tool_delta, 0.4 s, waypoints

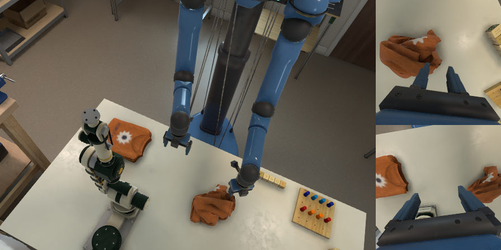R 53 1101 580, 0 100 0, 93 0 -36, 94. L 334 1200 413, 0 100 0, 98 0 18, 43. Base. Camera 2103, 8 84 54, 100 -9 0

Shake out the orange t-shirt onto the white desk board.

R500500500 L500495511500500468500
